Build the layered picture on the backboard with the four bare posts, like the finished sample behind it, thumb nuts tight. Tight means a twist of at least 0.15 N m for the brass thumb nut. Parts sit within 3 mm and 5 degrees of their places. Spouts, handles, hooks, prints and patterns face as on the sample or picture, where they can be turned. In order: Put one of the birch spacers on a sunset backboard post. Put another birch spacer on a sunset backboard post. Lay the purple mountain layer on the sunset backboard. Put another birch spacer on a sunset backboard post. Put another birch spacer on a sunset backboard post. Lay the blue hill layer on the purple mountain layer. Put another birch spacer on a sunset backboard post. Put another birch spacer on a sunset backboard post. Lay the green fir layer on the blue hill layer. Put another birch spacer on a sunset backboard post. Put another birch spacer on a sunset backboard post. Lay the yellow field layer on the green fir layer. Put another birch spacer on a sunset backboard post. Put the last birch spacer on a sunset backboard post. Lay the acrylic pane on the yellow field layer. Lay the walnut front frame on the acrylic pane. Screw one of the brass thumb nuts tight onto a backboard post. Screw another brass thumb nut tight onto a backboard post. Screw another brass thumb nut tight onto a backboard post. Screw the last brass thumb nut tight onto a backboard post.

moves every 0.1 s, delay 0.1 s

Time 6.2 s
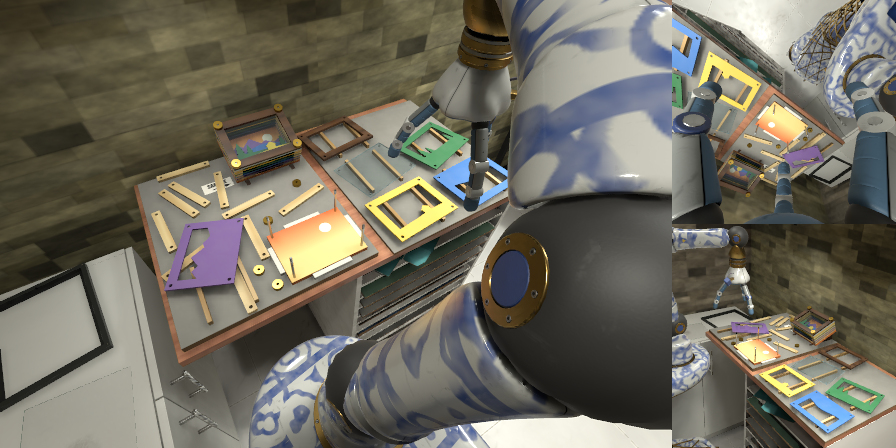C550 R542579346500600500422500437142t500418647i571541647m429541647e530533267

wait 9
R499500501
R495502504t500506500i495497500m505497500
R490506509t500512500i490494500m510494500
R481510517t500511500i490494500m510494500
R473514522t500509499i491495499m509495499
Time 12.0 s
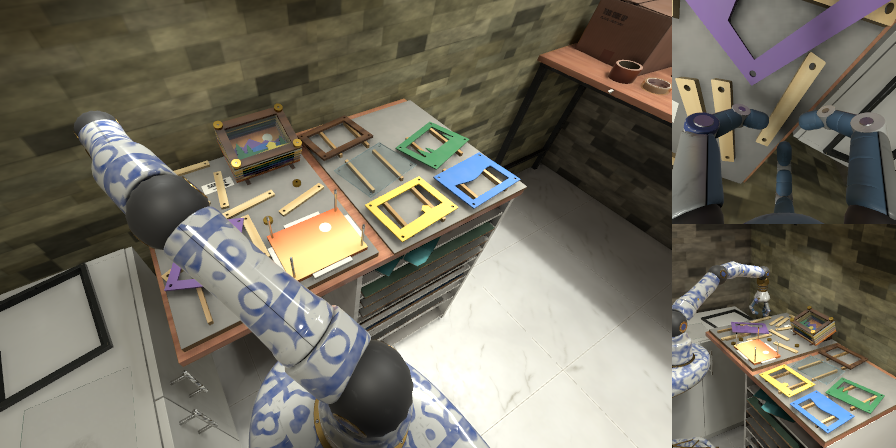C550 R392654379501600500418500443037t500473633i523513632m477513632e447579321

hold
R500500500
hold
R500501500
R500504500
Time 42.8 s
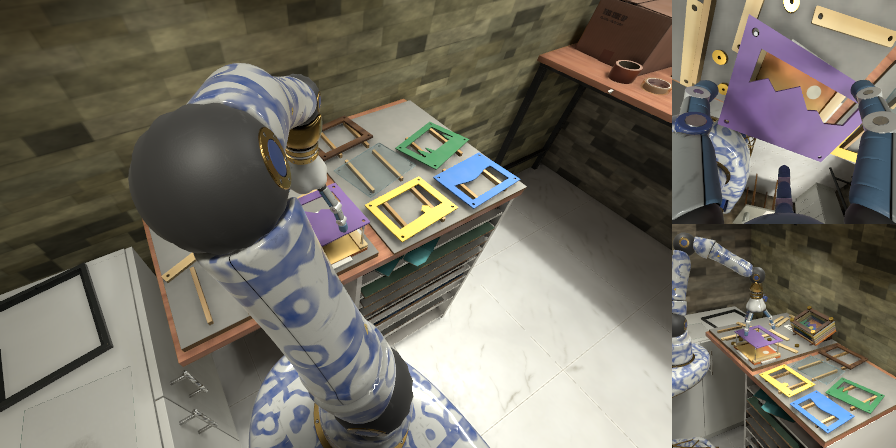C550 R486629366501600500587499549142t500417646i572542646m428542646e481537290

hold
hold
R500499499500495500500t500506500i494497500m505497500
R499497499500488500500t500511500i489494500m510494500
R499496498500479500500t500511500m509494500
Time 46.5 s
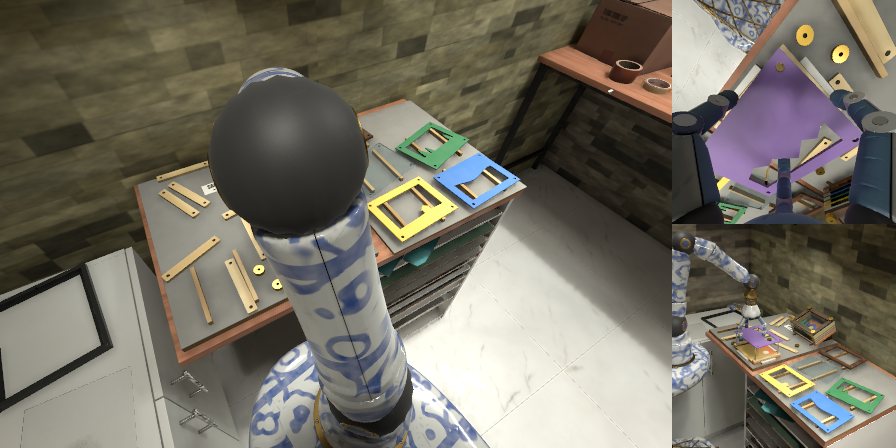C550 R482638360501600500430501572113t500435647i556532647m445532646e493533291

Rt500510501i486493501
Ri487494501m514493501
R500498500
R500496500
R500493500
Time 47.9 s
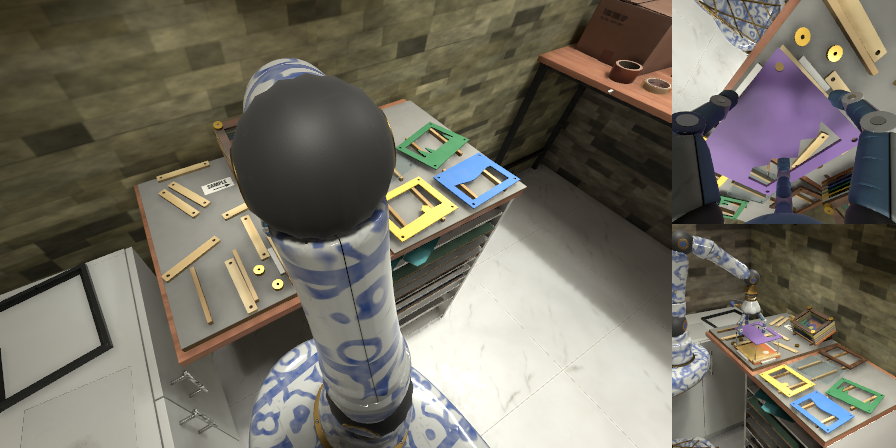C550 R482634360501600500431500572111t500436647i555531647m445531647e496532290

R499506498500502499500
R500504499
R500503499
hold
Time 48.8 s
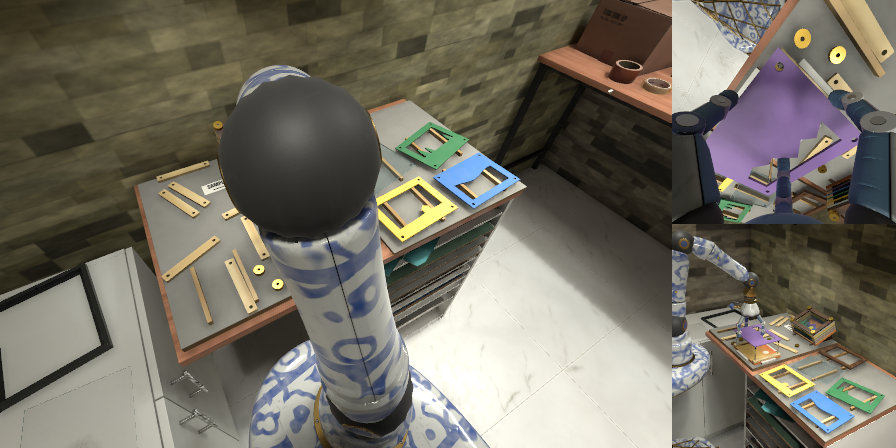C550 R482637359502600500433501574111t500436647i555531647m445531647e494533291

R500507500499500501500
R500512500
R500518500
R500525500
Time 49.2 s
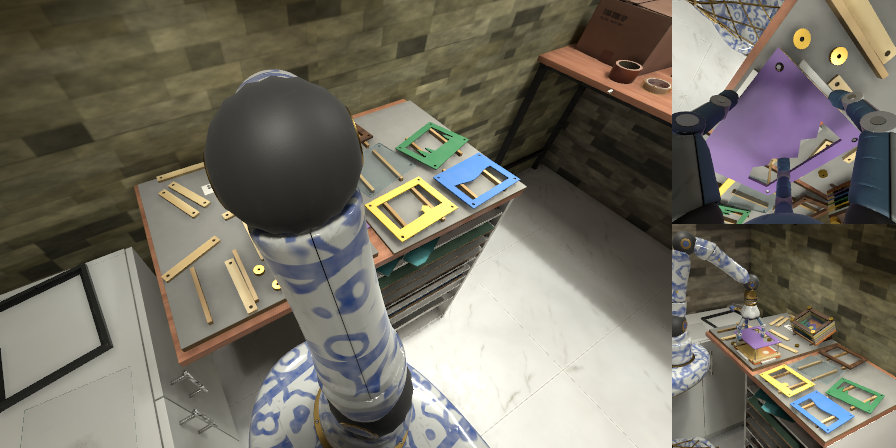C550 R482641359501600499433502574111t500436647i555531647m445531647e490534293

R500528500
R500525500
R500520500501500500500
R500512500
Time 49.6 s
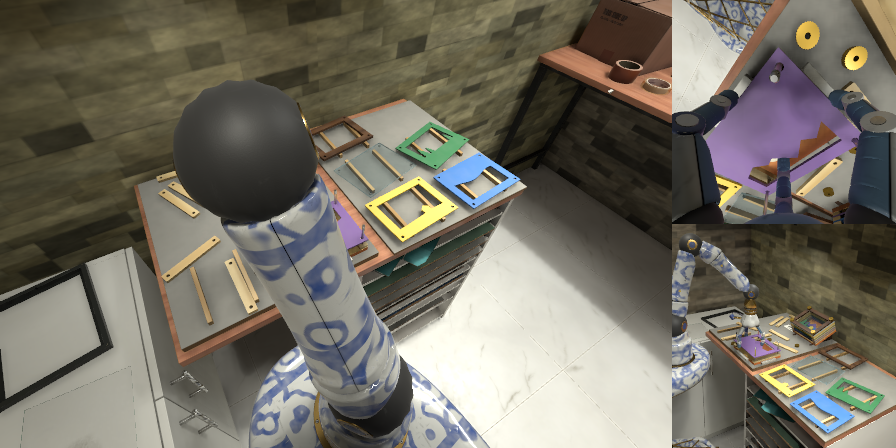C550 R482653359501600499433502574111t500436647i555531647m445531647e483537298

R500505500
Rm514491501
R500500500
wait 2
Rt500504500i494497501m507496501
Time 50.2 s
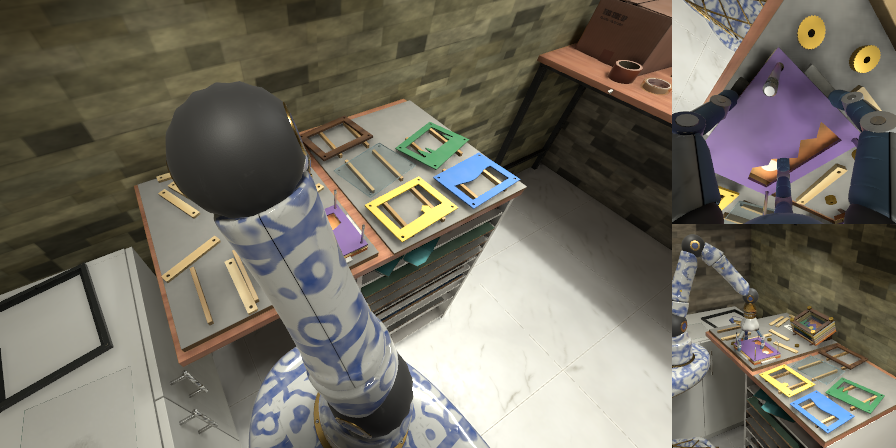C550 R482655359501600500433501574111t500436647i555531647m444531647e483538299

R500499500t500501500i500499500m501500500
R500498500t500499500i501500500m499501500
R500498500t500498500i501501500m499501500
R500497500t500498500i502501500m498501500
R500494500t500497500i502502500m498501500
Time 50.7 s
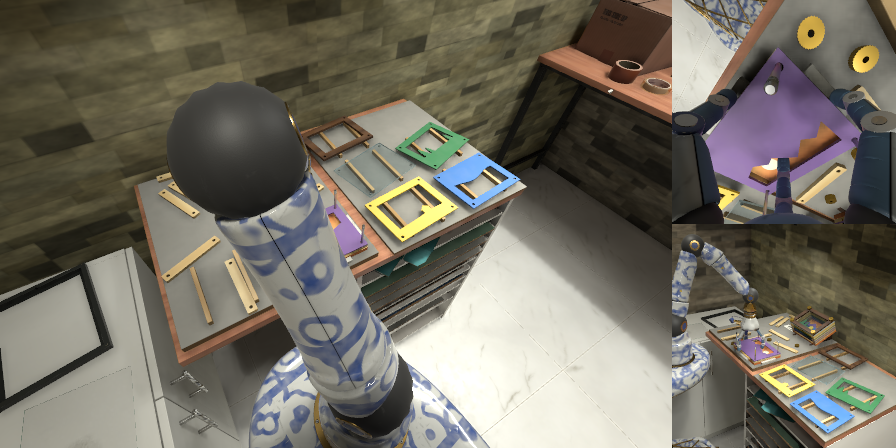C550 R482654359501600500433501574116t500433647i557532647m443532647e483538298

R500487500i502502500m498501500e504497492
R500479500m498501500
R500473500m499501500
R501472500m499501500
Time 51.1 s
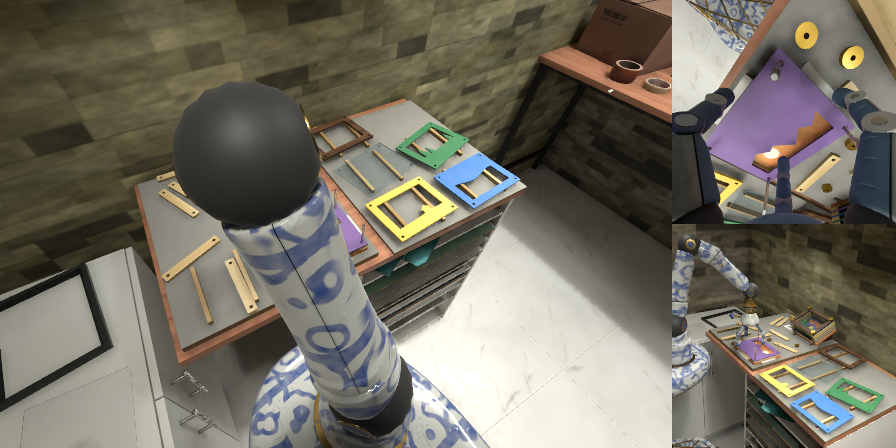C550 R481645359501600500433501574120t500431647i559534647m441533647e488535294

R501478500
R500485500
R500493500
hold
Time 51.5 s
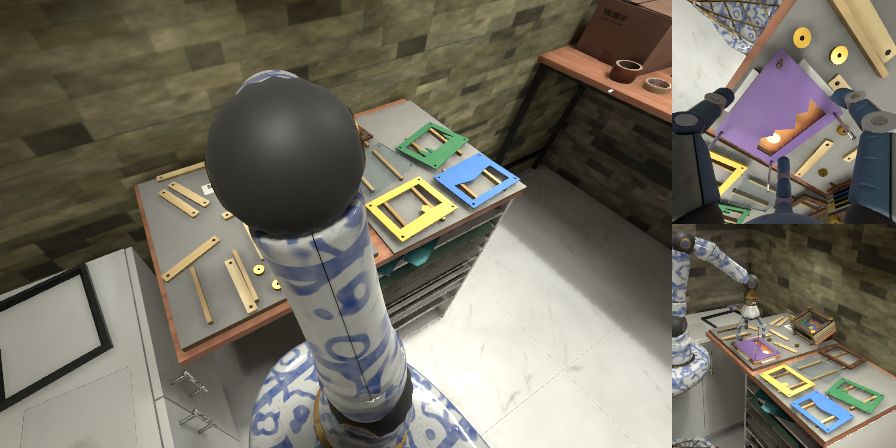C550 R482638359501600500433501574121t500431647i559534647m440534647e493533291

hold
R499495500
R500489500
R500487500
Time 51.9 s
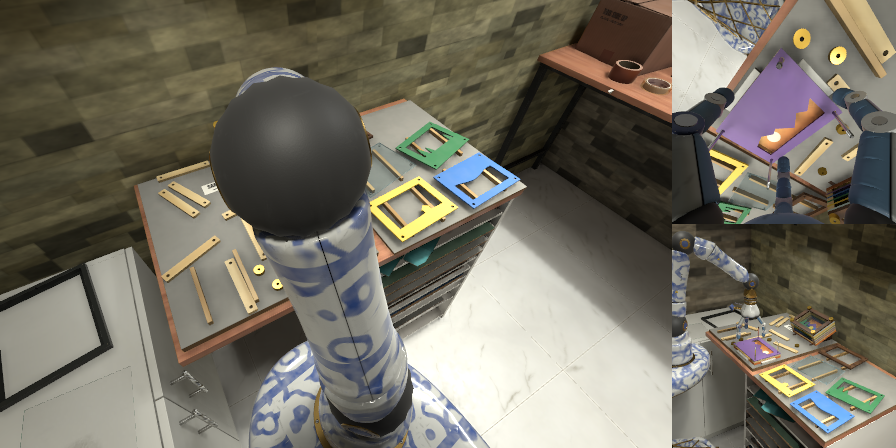C550 R482636359501600500433501574121t500431647i559534647m440534647e495533290

R500489500
R500493500
hold
hold
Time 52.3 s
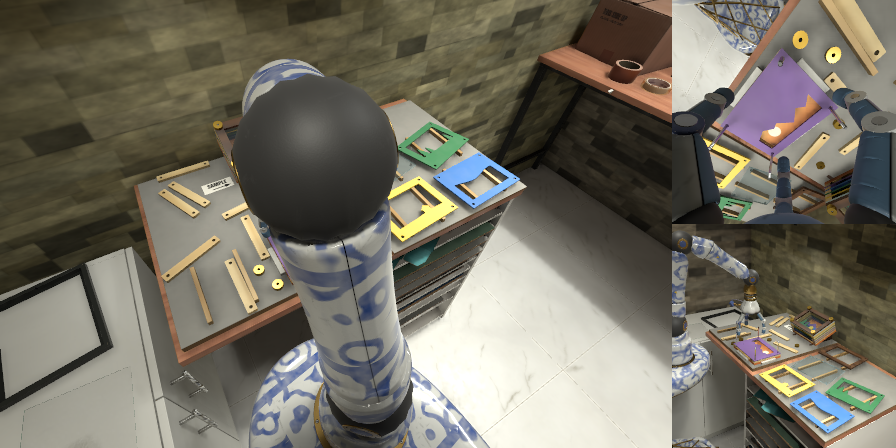C550 R482633359501600500433501574121t500431647i559534647m440534647e497532289

hold
B503500497
B511502489
B521504478
B529504469
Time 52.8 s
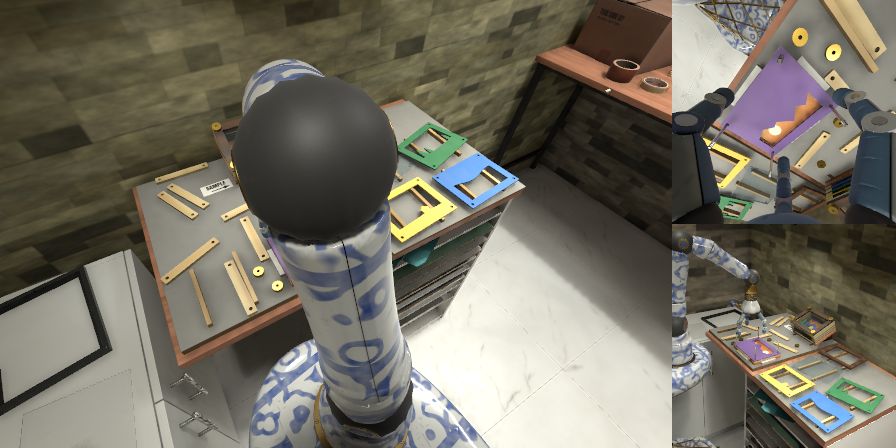C550 R481633359501600500433501574121t500431647i559534647m440534647e496532291

B533504464
B534505464
B530505468
B522503477
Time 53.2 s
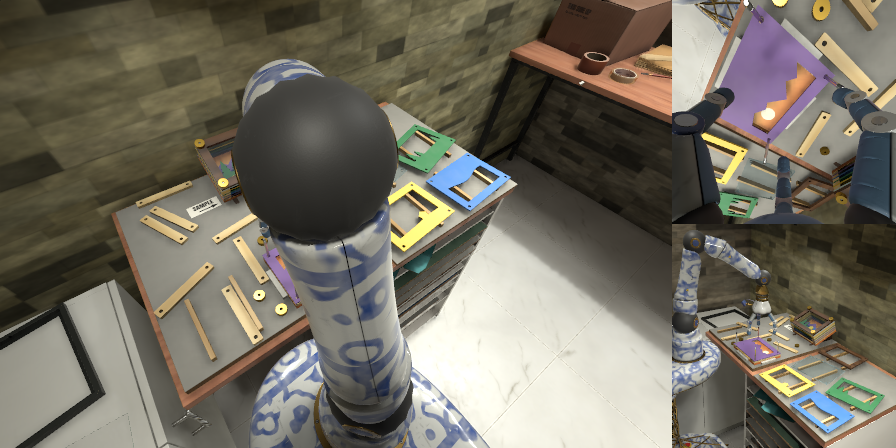C550 R482633359501600500433501574121t500431647i559534647m440534647e497532290

B511501488
hold
hold
hold
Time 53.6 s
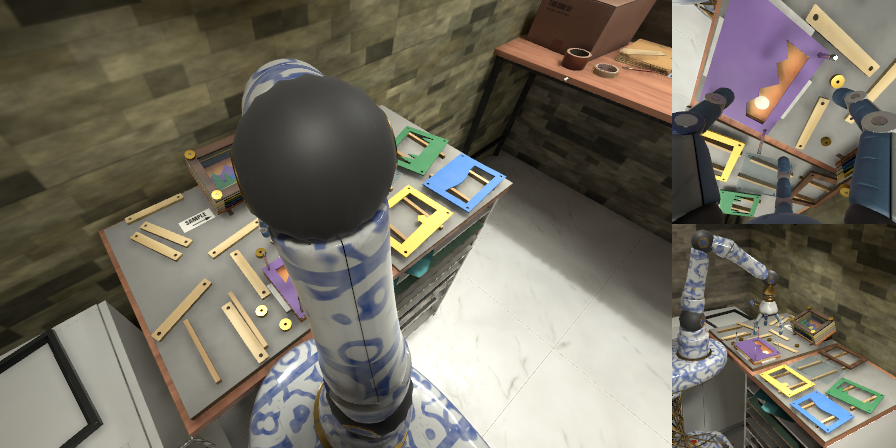C550 R482633359501600500433501574121t500431647i559534647m440534647e497532289

hold
hold
hold
R495499500500502500500t500504500i497499500m503499500
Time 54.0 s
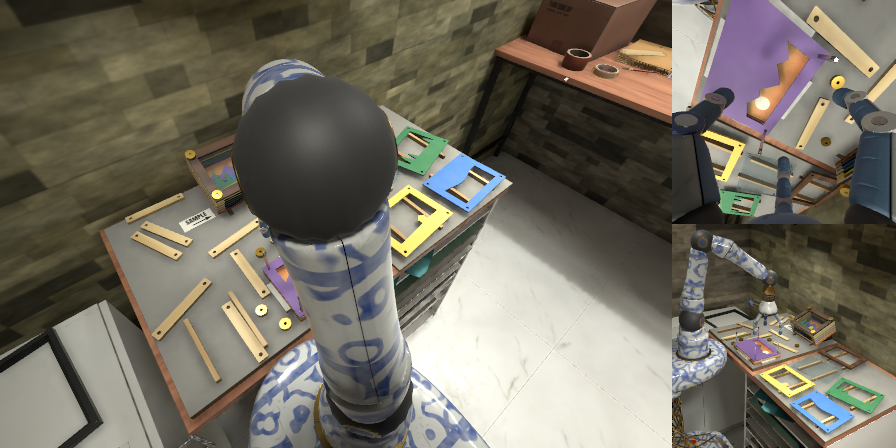C550 R482633359501600500433501574121t500431647i559534647m440534647e497532289

R489498501500504500500t500510500i493496500m508496500
R482496502501507500500t500512500i490495500m510495500
R475494502501510500500i490494500m510494500
R471493502501512500500t500505500i490494500m510494500
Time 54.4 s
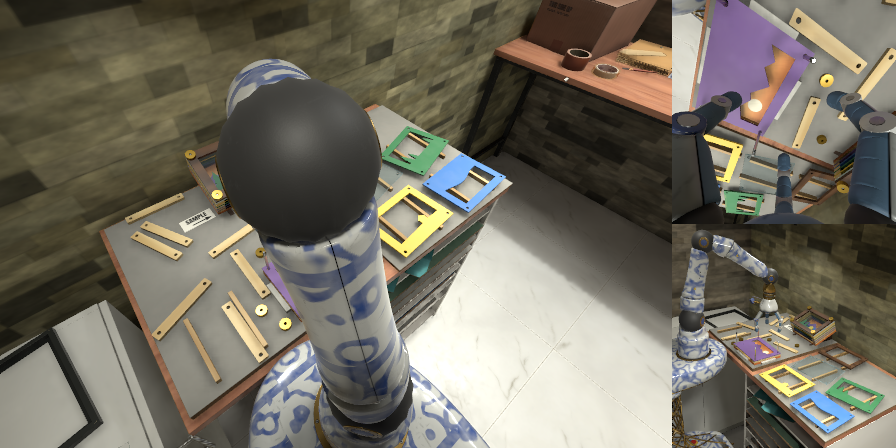C550 R474631360502600501441500581100t500442647i550529647m450529647e493533289

R469494502501512499500t500504500i490494500m510494500
R469495503502512500500t500505499i490494498m510494499
R469496503502512500500t500507499i490494494m510494494
R470499503501512500500t500508500i490494490m511494491
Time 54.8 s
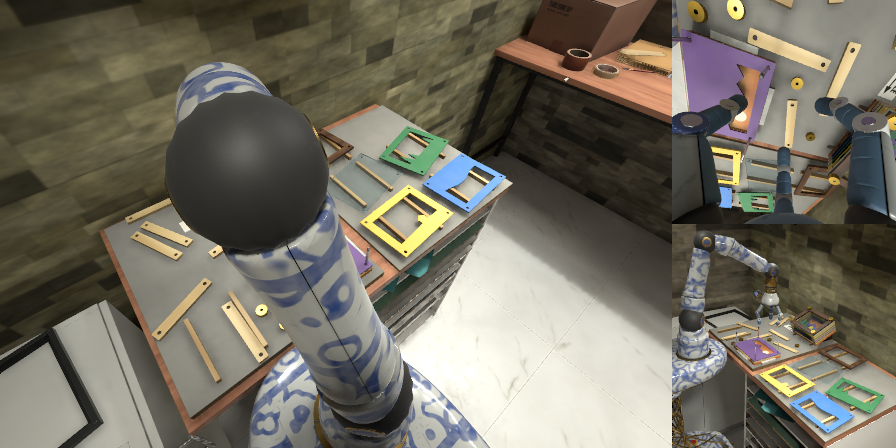C550 R460629361503600503457499590077t500448646i538522645m462522645e485535289

R469504502501512501500t500509499i489494488m511494488
R469509502502512501500t500511493i490494491m510494491
R469511503502512500500t500512489i496498495m505497494
R469512503502512500500t500512488i497498498m503499498e471515500
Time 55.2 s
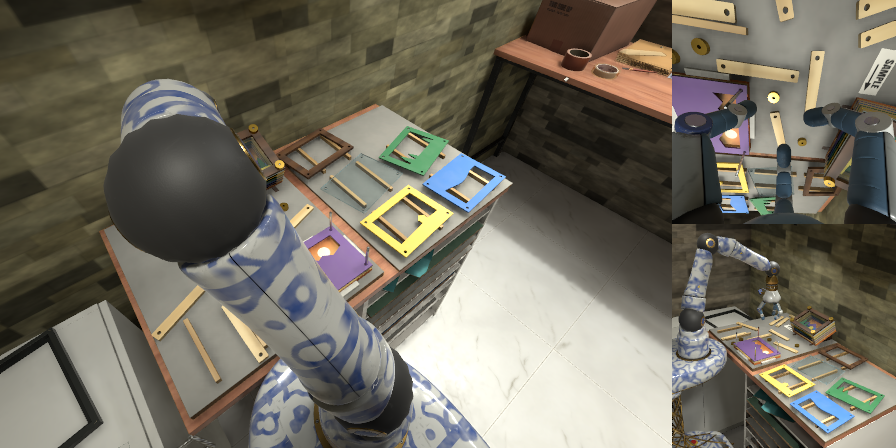C550 R446632363504600504475497597049t500462640i526515633m474515633e473540290

R469513503502512501500t500511492i497499499m503499499e472516499
R470513502502512501500t500507498i498499499m502499499
R470512502502513501500t500498504i496498498m505497498
R469512503502512501500t500495502i499499500m501499500
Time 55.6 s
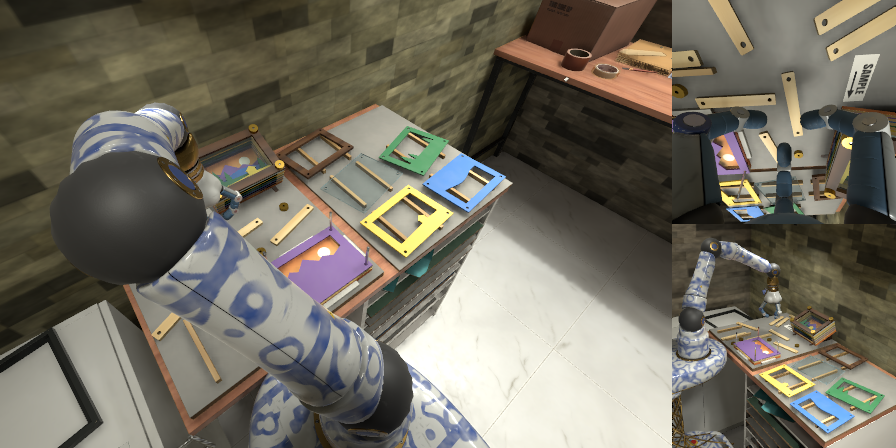C550 R433638364505600506495494600039t500471635i524514632m477514632e461548290

R469513503502512501500t500499498
R469513502502512501500t500503496
R469512502502512501500t500505498
R470512503502512501500t500503499
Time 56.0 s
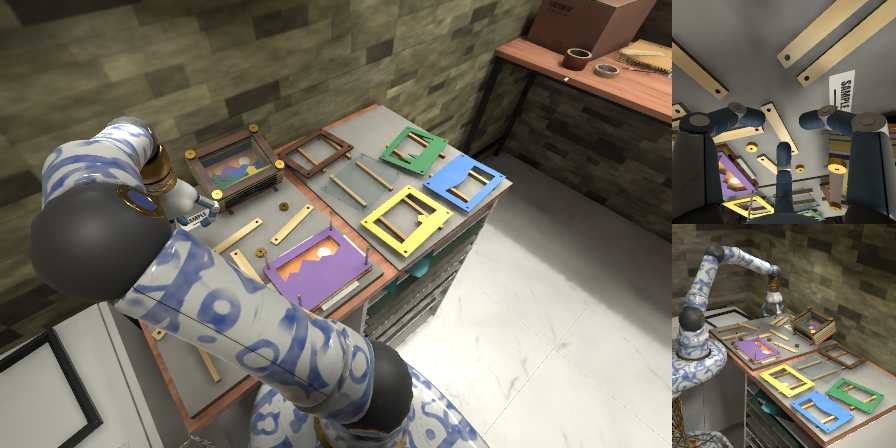C550 R419644365506600508513491599039t500471633i523513632m477513632e451556291

R469513503502512502500t500502499
R469513502502512502500t500501500
R470513502502512501500t500501500
R471513503502511501500
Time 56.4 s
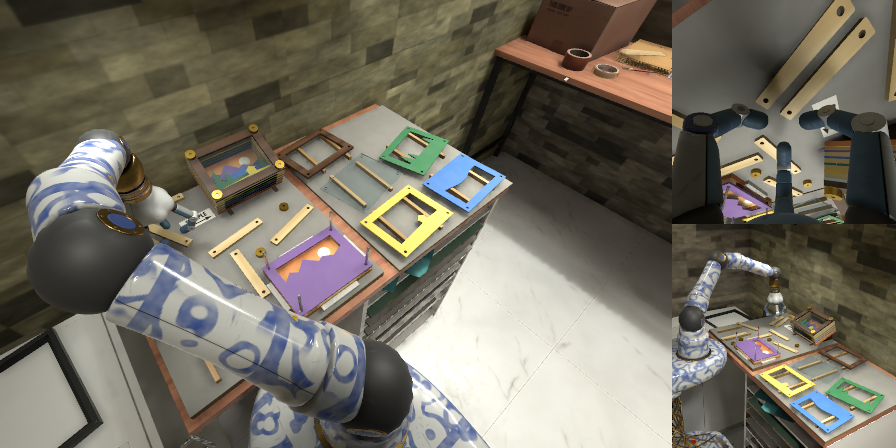C550 R405650366506599510532489594037t500473633i523513632m477513632e443567293

R473512503502510501500
R479509502501508502500
R487506501501505501500
R494503500501503501500
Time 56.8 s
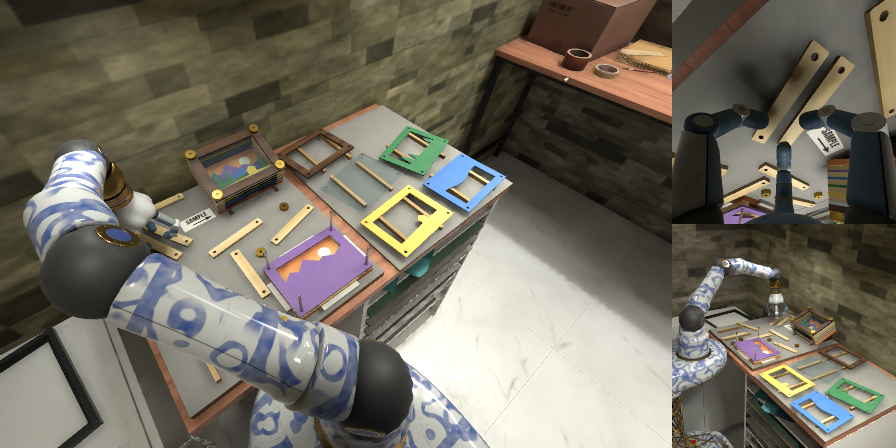C550 R396654367507599511544487589037t500473633i523513632m477513632e439575296

hold
hold
hold
R501503500500499500500
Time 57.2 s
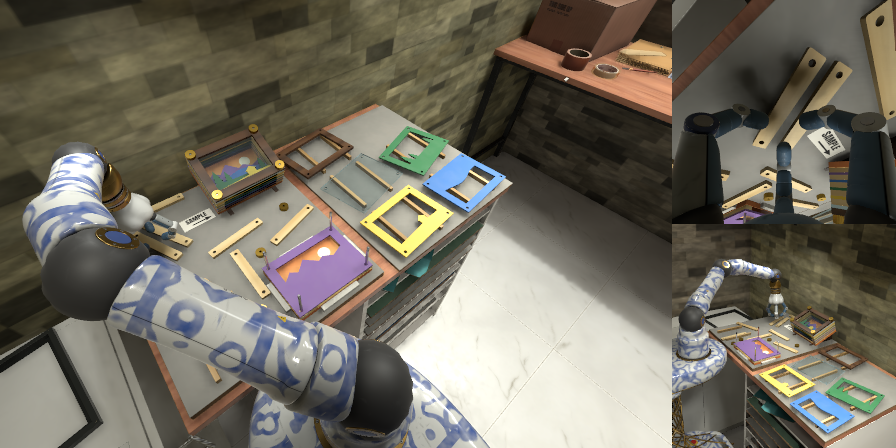C550 R395654367506599511545487589037t500473633i523513632m477513632e438575296

R501507500
R501511500
R500513500
R500511500
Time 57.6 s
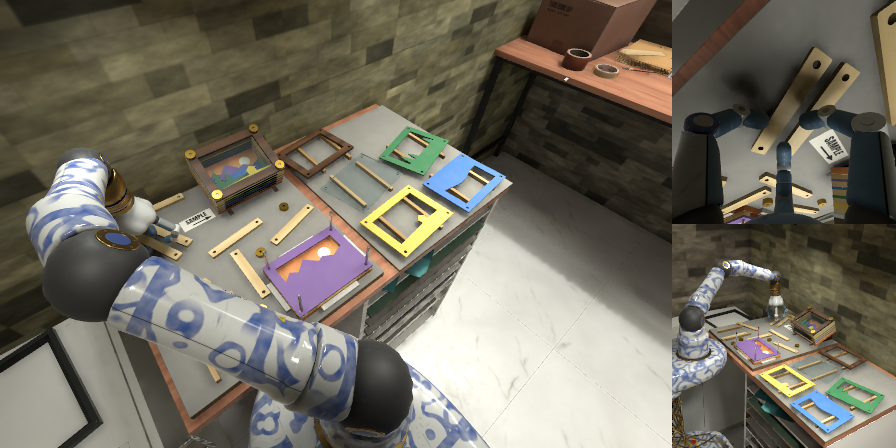C550 R395659367506599511544487589037t500473633i523513632m477513632e438576296

R501506500
hold
R500500500
Rt500503500i498499500m502499500
Rt500505500i496498500m504498500
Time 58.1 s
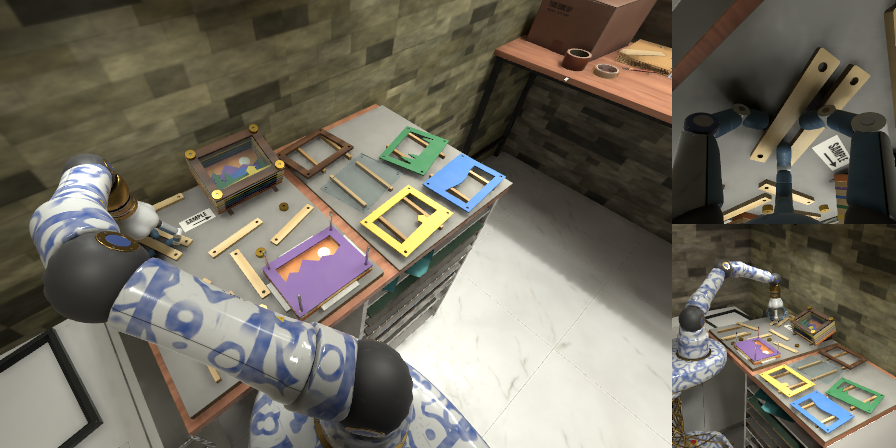C550 R395660367506599511544487589036t500474633i523513632m477513632e437577296

hold
Rt500504500i496498500m504498500
Rt500503500i496498500m504498500
Rt500498500i496497500m504497500
Ri496497500m504497500
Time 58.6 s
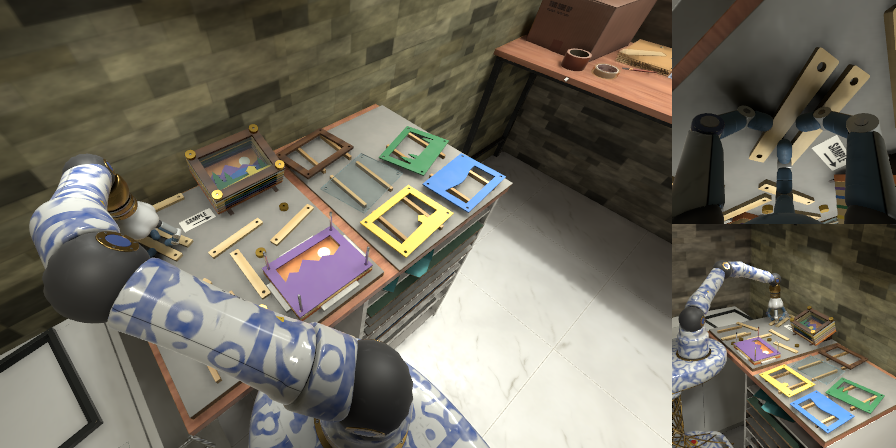C550 R395660367506599511544487589027t500478633i518512633m482512633e437577296

Ri496496500m504496500
Ri496497500m504497500
Ri495497500m505497500
Ri495497499m505497499
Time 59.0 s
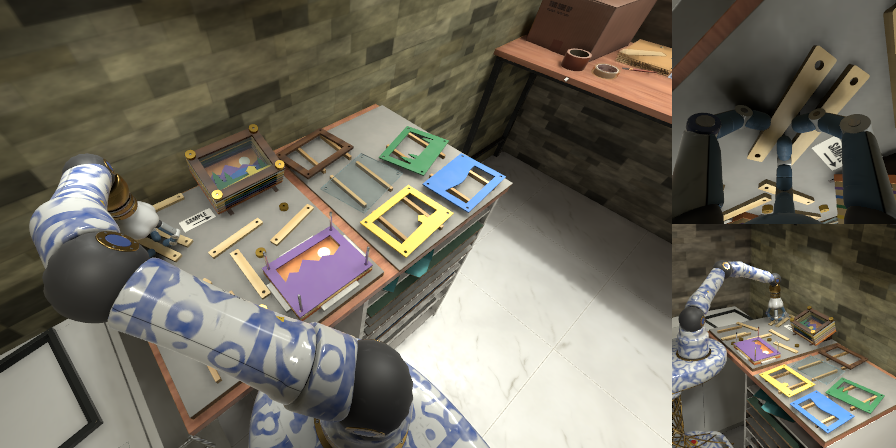C550 R395660367506599511544487589023t500475633i514509633m486509634e437577296

Ri495496499m505496499
Ri495496499m505496499
Ri500499499m505496499
Rm505496499
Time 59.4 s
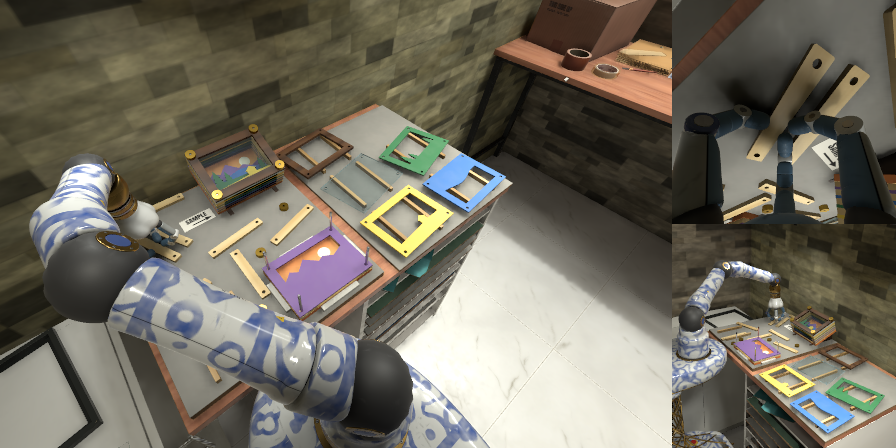C550 R395660367506599511544487589017t500474633i510507634m490507634e437577296

Rm505495499
Rt500505499i497497498m502496497
Rt500506498i495496497m503495495
R500500500
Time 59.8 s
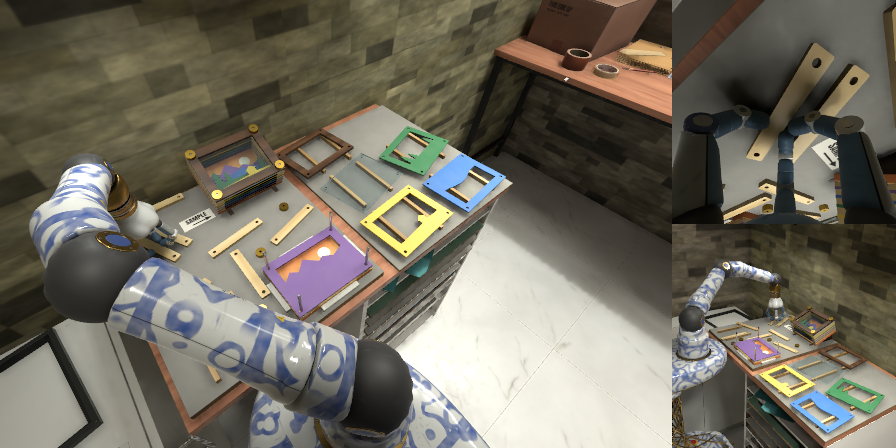C550 R395660367506599511544487589016t500474633i510507632m493507634e437577296

R500498500i496496498
R500496500i498496499m502495497e499501498
R500491500e500499498
R500487500e502495499
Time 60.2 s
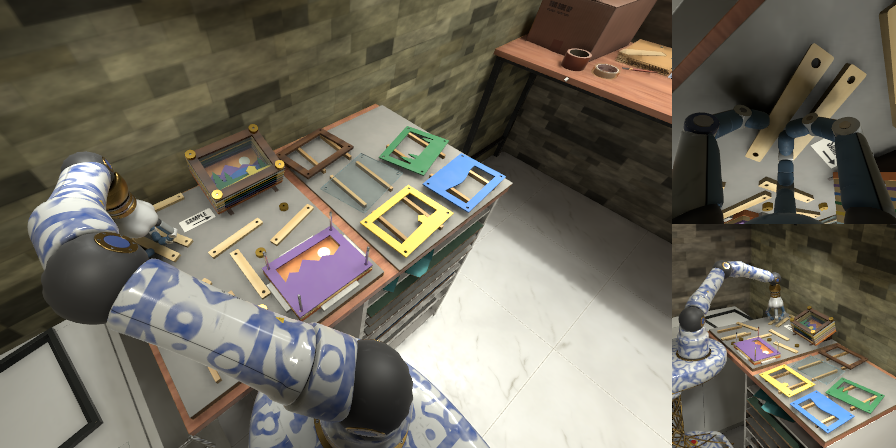C550 R395658367506599511544487589014t500474634i508507632m493506633e438577295

R501486500e502495500
R500490500
R500495500
hold
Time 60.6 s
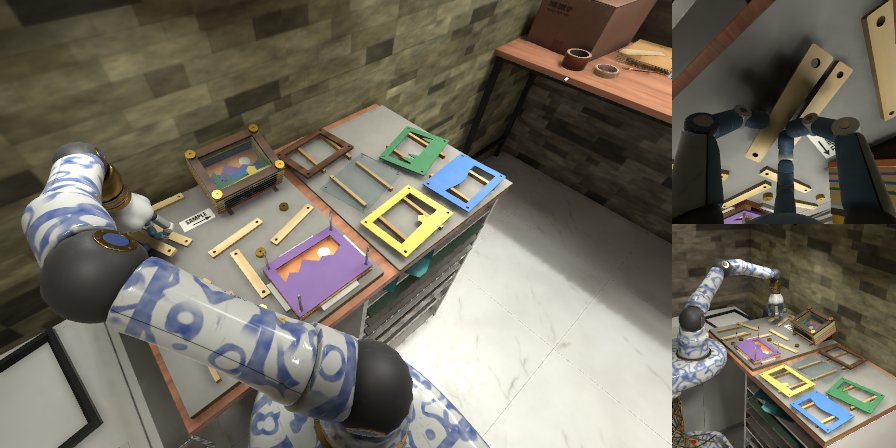C550 R395654367506599512544487589014t500474634i508507632m493506633e438575295

Rt500507496i500496499m501495498
hold
R501500500
R507498497499501501500
R515495494499502501500
